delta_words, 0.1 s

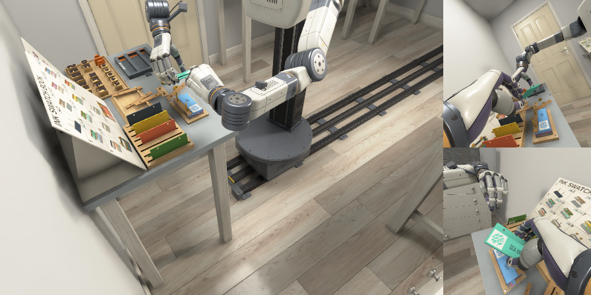R -173 526 838, 39 88 -25, -26 -16 -95, 55, tips 15 11 124, 21 80 125, 4 80 125, -13 80 122, -28 77 109. L -93 489 735, -33 63 70, 45 76 -47, 13, tips 15 -33 124, 24 -61 126, 7 -61 125, -10 -40 66, -21 -39 59. Base. Camera 1467, -5 72 69, 100 6 0

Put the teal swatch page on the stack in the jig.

R right 1 down 5 tipaway 6 cw 10 tipleft 3 close 15t500506500i500498500m500498500r500499500l500501500 L left 15 down 8 near 25 tipnear 12 ccw 1 tipright 1t500500500i500500500m500499500r500500500l500500500 B500500500
